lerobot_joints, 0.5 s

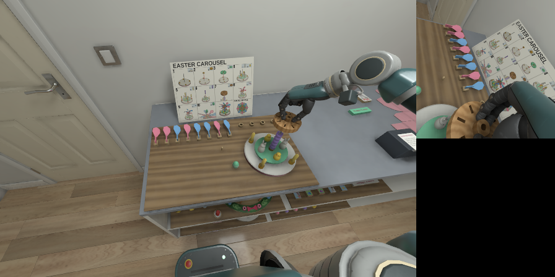R joints 78 88 -71 106 108 -64 -28, 466 -351 248, 0 0 -100, 73 68 0, 16, tips 15 30 124, 24 61 126, 6 62 125, -10 42 56, -22 42 51. Torso joints 753. Base. Camera 127 -18 618, 61 -9 -78, -15 -99 0
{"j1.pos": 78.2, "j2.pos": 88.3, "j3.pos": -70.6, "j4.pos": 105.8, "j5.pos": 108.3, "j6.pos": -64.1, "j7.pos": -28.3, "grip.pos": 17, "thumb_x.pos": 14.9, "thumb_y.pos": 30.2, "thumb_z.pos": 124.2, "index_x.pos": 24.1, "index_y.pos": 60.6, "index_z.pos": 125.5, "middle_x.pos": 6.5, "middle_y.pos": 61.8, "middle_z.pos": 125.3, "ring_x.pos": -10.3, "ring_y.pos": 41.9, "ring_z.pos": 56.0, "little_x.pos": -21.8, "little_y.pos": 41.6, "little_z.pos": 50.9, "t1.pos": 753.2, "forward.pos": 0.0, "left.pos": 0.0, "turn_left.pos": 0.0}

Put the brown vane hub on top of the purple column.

{"j1.pos": 77.7, "j2.pos": 88.4, "j3.pos": -70.9, "j4.pos": 105.6, "j5.pos": 108.1, "j6.pos": -63.5, "j7.pos": -28.9, "grip.pos": 2, "thumb_x.pos": 16.1, "thumb_y.pos": 42.9, "thumb_z.pos": 120.4, "index_x.pos": 22.7, "index_y.pos": 54.3, "index_z.pos": 123.5, "middle_x.pos": 6.1, "middle_y.pos": 55.6, "middle_z.pos": 123.1, "ring_x.pos": -10.1, "ring_y.pos": 41.8, "ring_z.pos": 56.6, "little_x.pos": -21.2, "little_y.pos": 41.2, "little_z.pos": 51.6, "t1.pos": 753.3, "forward.pos": -0.2, "left.pos": 0.0, "turn_left.pos": 0.0}
